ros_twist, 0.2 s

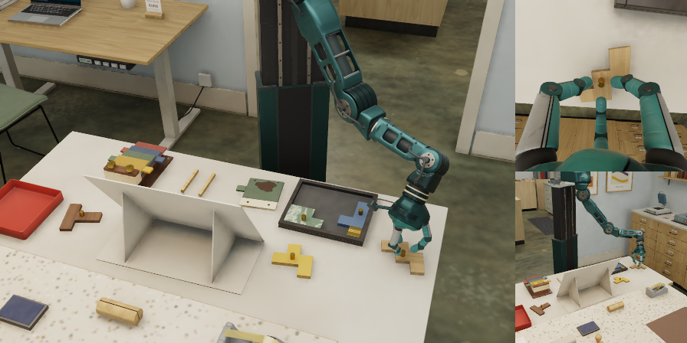R 518 197 891, 0 0 -100, -62 78 0, 34, tips 0 -25 152, 22 13 153, -22 13 152. Base. Camera 1542 -246 1995, -78 6 -62, 10 99 -4

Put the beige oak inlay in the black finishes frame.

twist: {linear: {x: -0.004, y: -0.005, z: -0.058}, angular: {x: 0.00, y: 0.00, z: 0.00}}
gripper: {position: 0.026}
thumb: {thumb_x: 0.000, thumb_y: 0.017, thumb_z: 0.000}
index: {index_x: -0.018, index_y: -0.007, index_z: 0.000}
middle: {middle_x: 0.011, middle_y: -0.006, middle_z: 0.000}
cmd_vel: {linear: {x: 0.000, y: 0.000}, angular: {z: 0.00}}
